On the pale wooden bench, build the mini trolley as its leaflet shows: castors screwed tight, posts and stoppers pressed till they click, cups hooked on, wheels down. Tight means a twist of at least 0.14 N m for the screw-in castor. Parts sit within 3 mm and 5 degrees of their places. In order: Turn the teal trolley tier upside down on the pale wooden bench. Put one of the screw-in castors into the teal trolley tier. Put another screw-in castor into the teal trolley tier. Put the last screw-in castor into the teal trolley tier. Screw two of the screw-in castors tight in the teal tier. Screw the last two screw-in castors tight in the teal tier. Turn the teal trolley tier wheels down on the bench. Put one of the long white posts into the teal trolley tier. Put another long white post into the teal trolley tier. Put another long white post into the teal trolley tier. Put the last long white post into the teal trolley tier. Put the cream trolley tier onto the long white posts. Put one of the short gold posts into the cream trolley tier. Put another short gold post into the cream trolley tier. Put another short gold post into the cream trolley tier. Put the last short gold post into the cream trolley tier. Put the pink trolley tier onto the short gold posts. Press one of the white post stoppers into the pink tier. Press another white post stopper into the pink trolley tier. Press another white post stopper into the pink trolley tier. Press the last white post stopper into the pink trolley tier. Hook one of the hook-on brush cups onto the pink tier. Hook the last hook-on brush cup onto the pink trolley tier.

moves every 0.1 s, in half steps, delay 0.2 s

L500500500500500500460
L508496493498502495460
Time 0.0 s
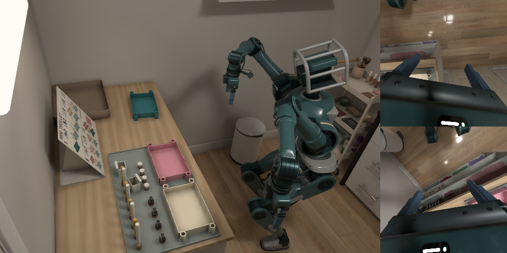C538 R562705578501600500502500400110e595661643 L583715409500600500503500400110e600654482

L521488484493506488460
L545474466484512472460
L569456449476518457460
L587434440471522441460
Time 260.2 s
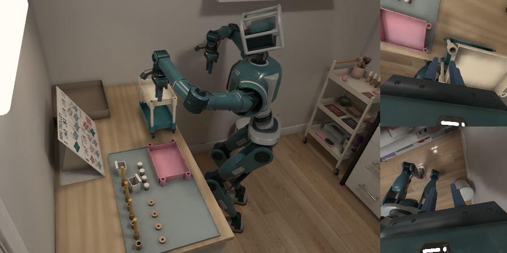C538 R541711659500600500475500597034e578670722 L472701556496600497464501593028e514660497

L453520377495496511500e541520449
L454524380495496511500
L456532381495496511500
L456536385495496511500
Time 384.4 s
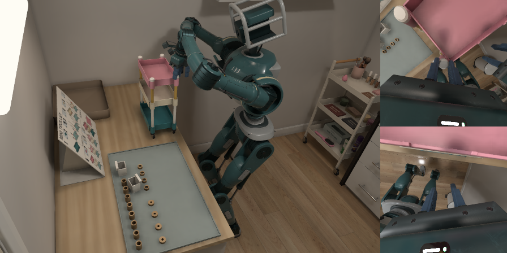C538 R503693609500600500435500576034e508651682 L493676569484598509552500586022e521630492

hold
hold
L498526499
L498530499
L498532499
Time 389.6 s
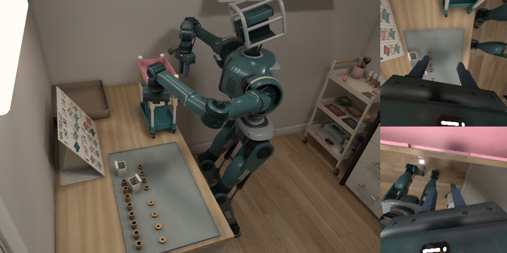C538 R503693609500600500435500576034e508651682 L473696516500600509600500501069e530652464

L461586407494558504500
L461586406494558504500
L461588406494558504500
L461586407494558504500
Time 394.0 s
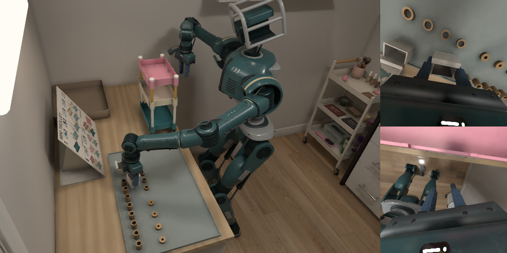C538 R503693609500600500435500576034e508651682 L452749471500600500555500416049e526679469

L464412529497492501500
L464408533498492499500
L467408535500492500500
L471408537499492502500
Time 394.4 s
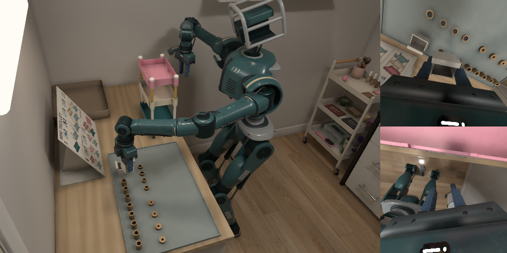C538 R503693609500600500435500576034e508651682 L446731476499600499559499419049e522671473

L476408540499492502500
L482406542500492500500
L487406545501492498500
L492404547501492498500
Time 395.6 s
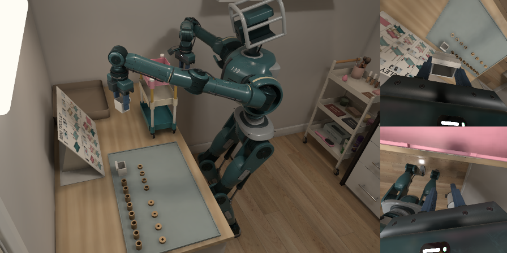C538 R503693610500600500435500576034e508651682 L441674504500600500572500430049e512642504

Le501498507
hold
hold
B500500499
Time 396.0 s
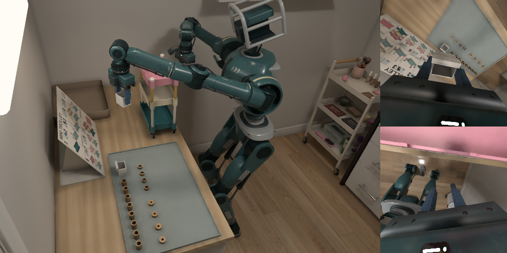C538 R503693610500600500435500576034e508651682 L442670506500600500572500431049e513640509

B497499492
B493498478
B488496461
B484495447
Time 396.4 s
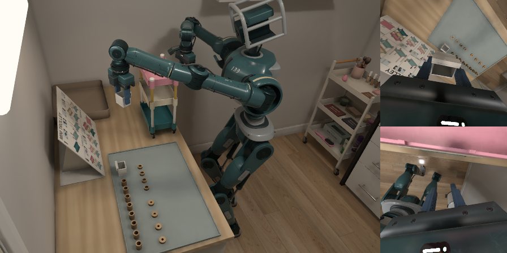C538 R504693611500600500437500577034e509651683 L441671508500600500571500430049e512640509

B481494436
B478493429
B477493426
L500498500 B478493428
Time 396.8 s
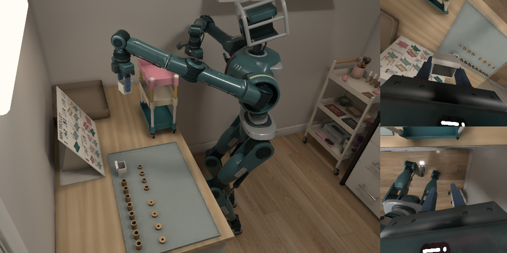C538 R517693627500600500450500586034e531651696 L439671535500600500559500419049e509640523

B480494434
B483495442
B486496455
B491497470
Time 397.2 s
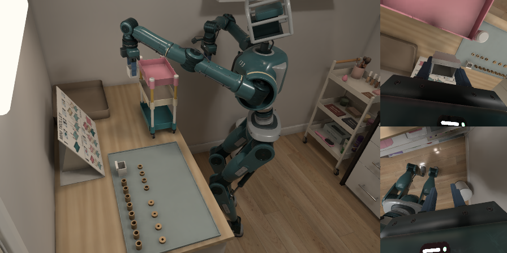C538 R538693644500600500468500595034e566651709 L442671570500600500541500409049e509640545

B496498486
hold
hold
hold
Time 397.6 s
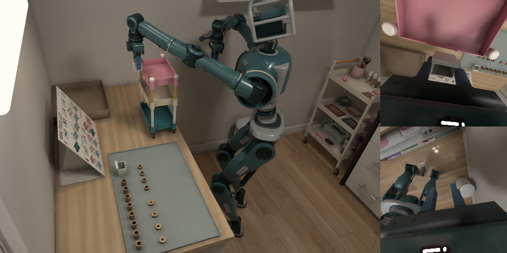C538 R546693649500600500475500597034e583651713 L445670583500600500534500406049e510640555

hold
hold
hold
L500506500e494504486
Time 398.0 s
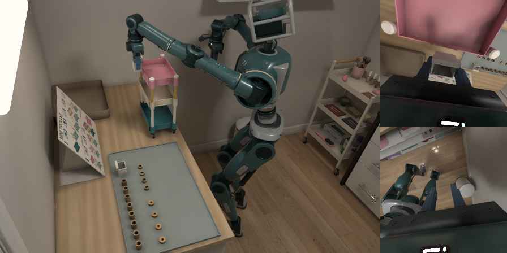C538 R546693649500600500475500597034e582651713 L445671582500600500535500406049e510640555

L500514500e488508470
L498524499e482514460
L496534500e484520463
L496538500e486522469
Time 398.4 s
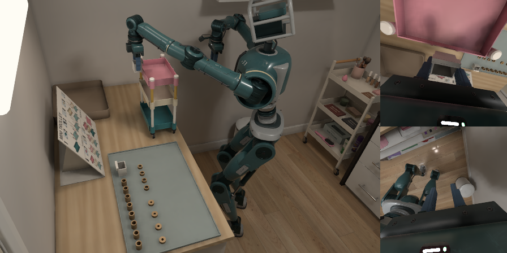C538 R546693649500600500475500597034e582651713 L445673582500600500534500406049e509641552

L497538501
L497528501
L499520502
hold
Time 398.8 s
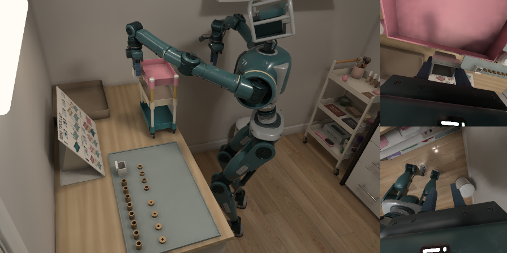C538 R546693649500600500475500597034e582651713 L444680583500600500534500406049e506645545

hold
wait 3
L502500501
L505500503
L511500505503500499500
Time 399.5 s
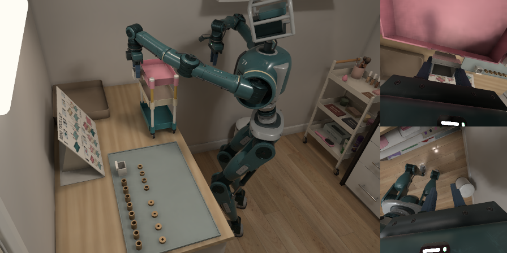C538 R546693649500600500475500597034e582651713 L444682583500600500535500406049e505646544

L514500507
L513500506503500499500
L509500504
L505502503
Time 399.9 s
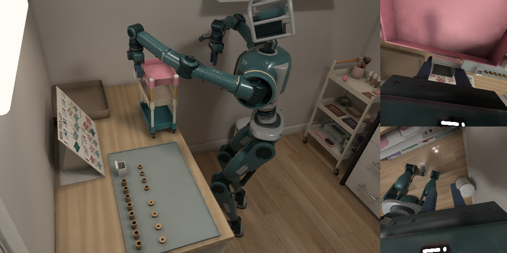C538 R546693649500600500475500597034e582651713 L446682584500600501534501406049e505646541

L502504501
L500508500
L500510500
L500512500
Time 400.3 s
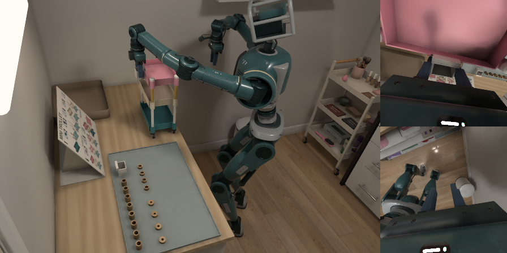C538 R546693649500600500475500597034e582651713 L447682584501600501534501406049e505647539

L500510500
L500506500
hold
hold
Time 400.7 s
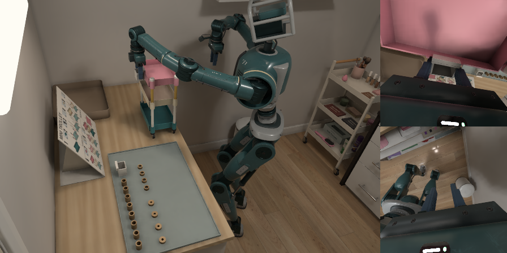C538 R546693649500600500475500597034e582651713 L447685584501600501534501406049e504648539

hold
hold
L500500500
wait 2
L500504500
L500508500
L500510500
L500510500
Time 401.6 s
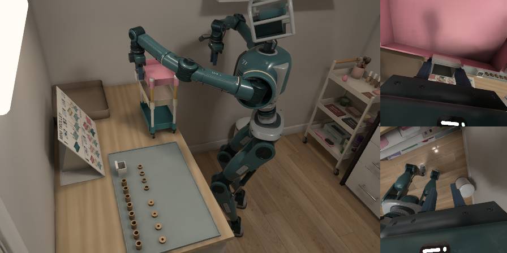C538 R546693649500600500475500597034e582651713 L447685584501600501534501406049e504648538

hold
hold
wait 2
L499504502500498500513
hold
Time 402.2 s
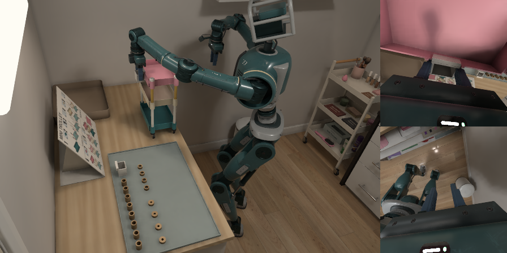C538 R546693649500600500475500597034e582651713 L447686584501600501534501406049e504649538

hold
hold
hold
hold
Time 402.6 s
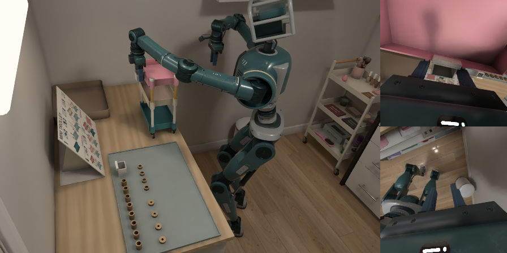C538 R546693649500600500475500597034e582651713 L447687584501600501535501406062e504649538

hold
L499500502500502500486
hold
L499500502500500500500
hold
L499500502500500500512
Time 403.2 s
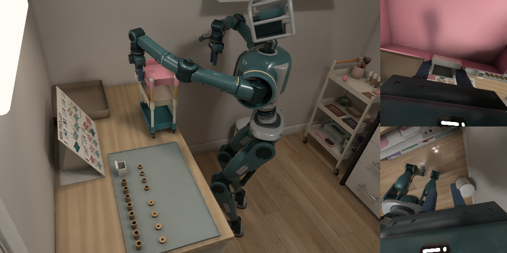C538 R546693649500600500475500597034e582651713 L447687585501600501534501406050e504649539

hold
L500500500
hold
hold
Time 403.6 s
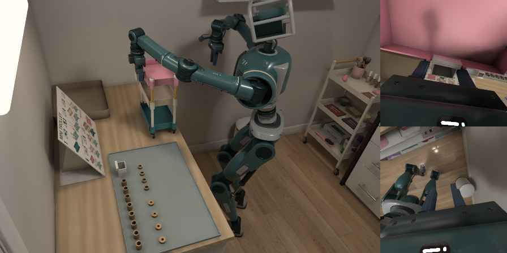C538 R546693649500600500475500597034e582651713 L447687585501600501534501406062e504649539

hold
L500492500
L500480500
L500462500
L500448500500498500507
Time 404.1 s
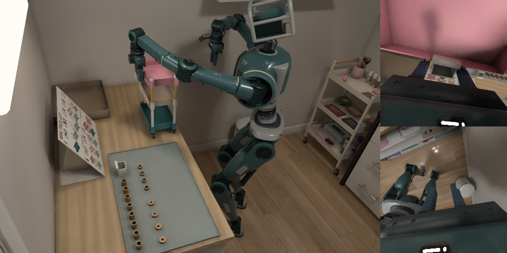C538 R546693649500600500475500597034e582651713 L447687585501600501535501406062e504649539

L496446494500486500500
L493456488499474502500
L486478478498454504500
L481498471500438504500
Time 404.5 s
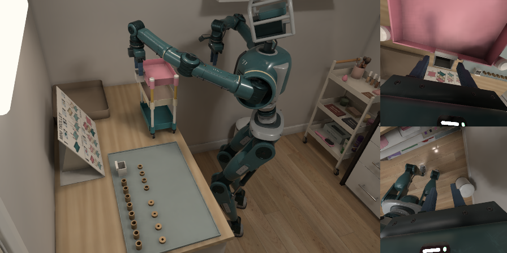C538 R546693649500600500475500597034e582651713 L446677584501600502538501408069e506644544

L478516463500424504500
L477526460499416506500
L477530460501414507500
L482528460504414506500
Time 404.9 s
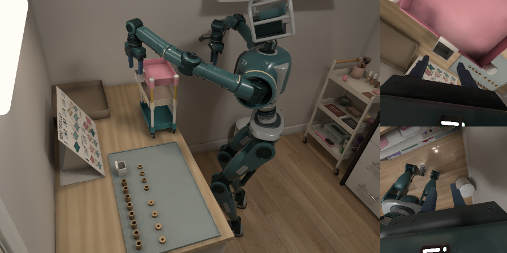C538 R546693649500600500475500597034e582651713 L443675579497600501572502431069e506643541

L484530459504414506500
L486530460504414506500
L486530460505414507500
L489530459505416507500
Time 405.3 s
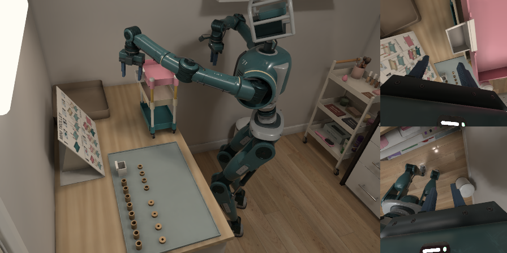C538 R546693649500600500475500597034e582651713 L439682570492600498599507485069e504646531

L493532459507416508500
L495532460508416506500
L497532461510416507500
L499534462510416507500
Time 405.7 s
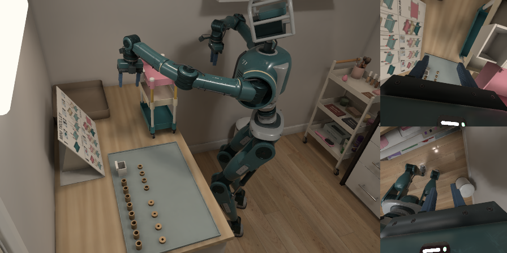C538 R546693649500600500475500597034e582651713 L437688562488599496589512545069e504650522

L501534461512418508500
L503534462512418508500
L507532463512418508500
L508532466512418508500
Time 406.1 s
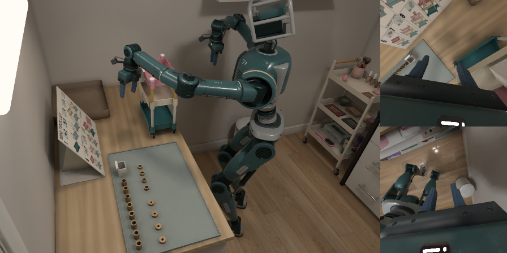C538 R546693649500600500475500597034e582651713 L437695554485599495547512587069e505654512

L509532467513424506500
L508526470513436506500
L506518478509454504500
L504512487505470503500
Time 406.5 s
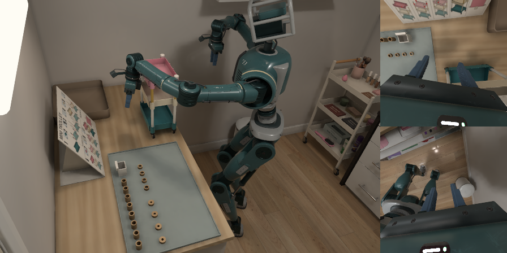C538 R546693649500600500475500597034e582651713 L438702546482598494491505600069e507658504

L502506496504486502500
L501502498
hold
hold
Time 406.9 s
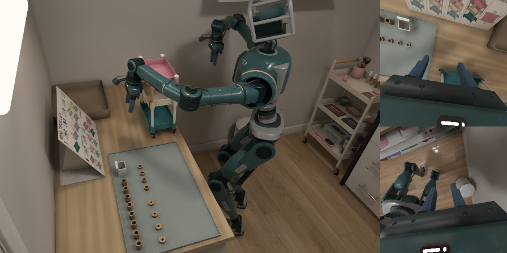C538 R546693649500600500475500597034e582651713 L439705543481598494467500595069e508660500

hold
B497505500
B493513500
B489520500
B488521500
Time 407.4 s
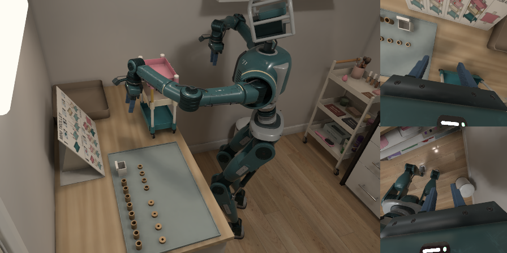C538 R546693649500600500475500597034e582651712 L440705543481598494467500595069e508660499

B491517500
hold
hold
hold
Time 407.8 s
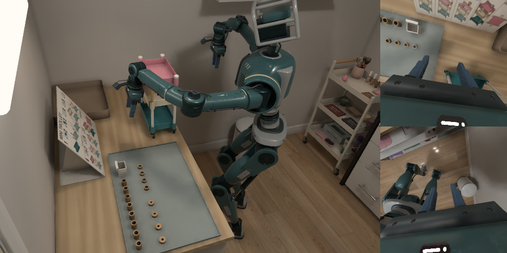C538 R548693639500600500475500597034e585651703 L442705533481598494467499595069e511660490

hold
hold
hold
hold
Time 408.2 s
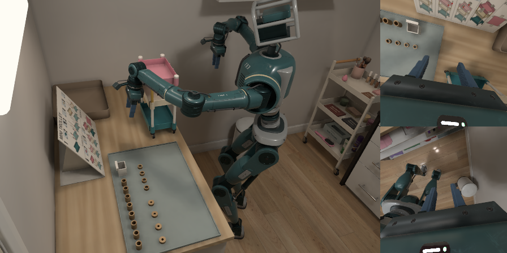C538 R548693640500600500475500597034e585651703 L442705534481598494468499595069e510660490

hold
hold
L498508490
L496518476
L493536454
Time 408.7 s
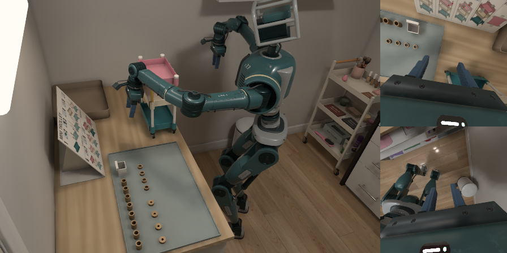C538 R548693640500600500475500597034e585651703 L442705533481598494468499595069e510660490

L490552437
L488566421
L486572411
L486576406
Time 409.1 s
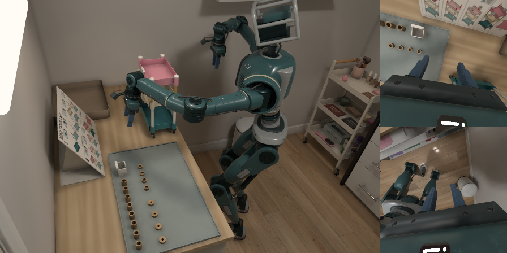C538 R548693640500600500475500597034e585651703 L440713523481598494468499595069e512663485

L486576406
L487576413
L489574421497500501500
L491566440
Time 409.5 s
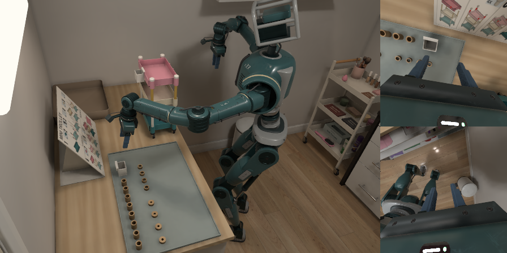C538 R548693640500600500475500597034e585651703 L437729504481598494468499595069e516669478

L493556459
L496540480
L499524493
L500510500
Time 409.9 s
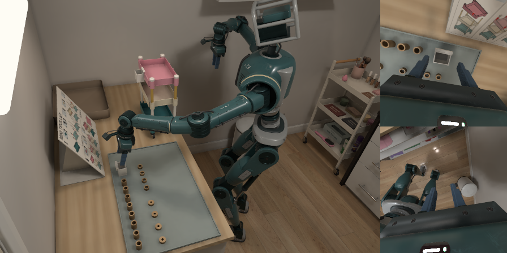C538 R548693640500600500475500597034e585651703 L436742493481598494468500595069e518675477

hold
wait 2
L500500500
hold
hold
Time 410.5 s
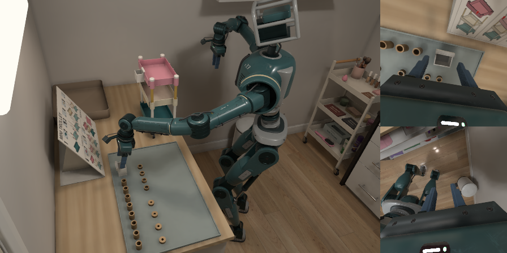C538 R548693640500600500475500597034e585651703 L436744493481598493468500595069e518676478

L500506500500498500497
L500516500
L499528502
L499538502501500498500
L500544500
L500542500
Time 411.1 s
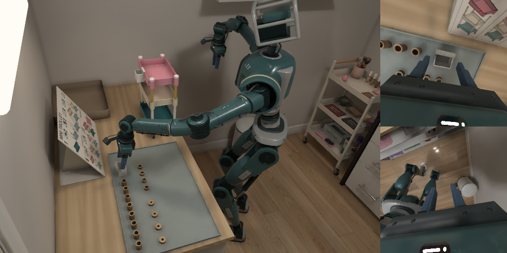C538 R548693640500600500475500597034e585651703 L436747493481598493467500594066e517677478

L500536500
L500528500
L500518500
L500512500
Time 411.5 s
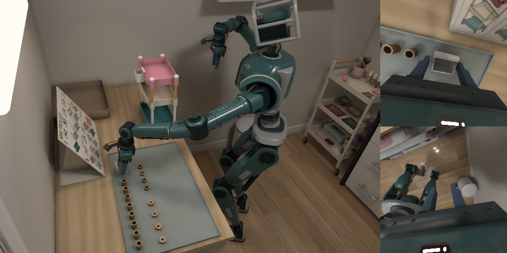C538 R548693640500600500475500597034e585651703 L436756493482598494467500594066e517681481

hold
hold
hold
L500500500500500500460
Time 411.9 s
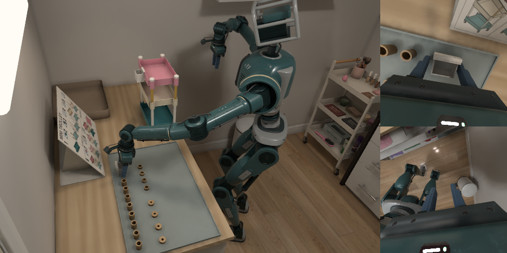C538 R548693640500600500475500597034e585651703 L436759493482598494467500594066e516683482

L500500500500500500460
L500500500500500500460
L500500500500500500460
L500500500500500500490
L500500500500500500490
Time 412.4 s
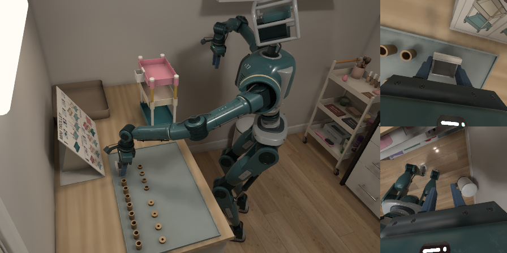C538 R548693640500600500475500597034e585651703 L436759493482598494467500594050e516683482

L500500500500500500490
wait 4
L500490500
L500478500
L500460504
L504444511
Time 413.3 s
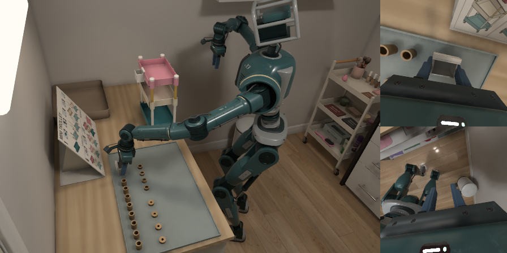C538 R548693640500600500475500597034e585651703 L436758493482598494467500594049e516682482

L508428524
L512418539
L515412556
L518412569e496460498
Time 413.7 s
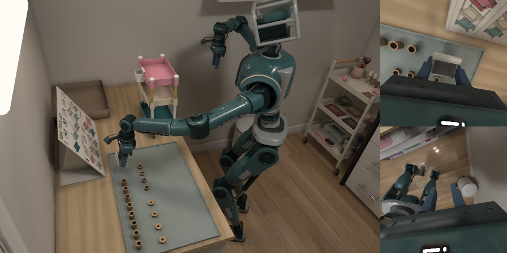C538 R548693639500600500475500597034e585651703 L437745496481598494467500594049e517677479

L520412574e493460505
L520412574e489464513
L520412574e487466518
L521412577
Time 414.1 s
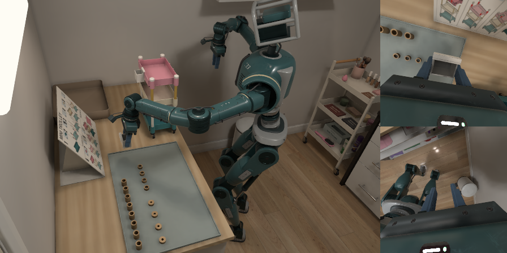C538 R548693640500600500475500597034e585651703 L440727510481598493467500594049e517669478

L521412575
L520412574
L520412574
L521412577
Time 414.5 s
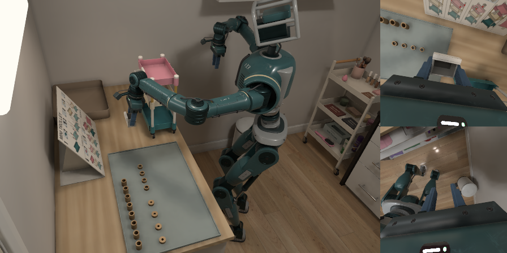C538 R548693640500600500475500597034e585651703 L445708525481598493467500594049e514662482

L521410577503498499500
L520412574
L520412574
L520414572
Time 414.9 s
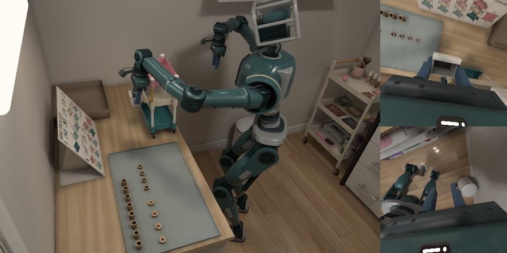C538 R548693640500600500475500597034e585651703 L449690541482598494466500594049e510655491

L520414572
L520418572e505434567
L525428577e509436569
L530438581e515440570
